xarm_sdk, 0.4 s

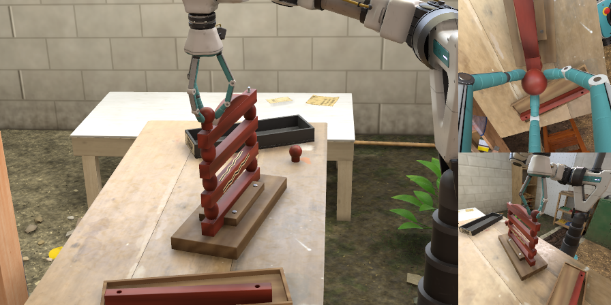R 569 -100 1055, 0 0 -100, -53 85 0, 31, tips 0 -21 198, 18 11 198, -20 12 199. Base. Camera 494 1457 1612, 2 -92 -39, -100 0 -4
arm.set_servo_cartesian([569.2, -100.3, 1054.8, 180.0, 0.1, -147.9])
arm.set_gripper_position(150)
arm.move_thumb(0.0, -21.5, 197.6)
arm.move_index(17.7, 10.5, 198.4)
arm.move_middle(-20.3, 11.8, 198.9)
base.move(0.0, 0.0, 0.0)

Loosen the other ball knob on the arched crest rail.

arm.set_servo_cartesian([571.3, -99.6, 1055.6, 180.0, -0.1, -91.8])
arm.set_gripper_position(182)
arm.move_thumb(0.0, 13.1, 183.8)
arm.move_index(-27.1, -12.0, 174.4)
arm.move_middle(25.7, -19.1, 172.9)
base.move(0.0, 0.1, 0.0)
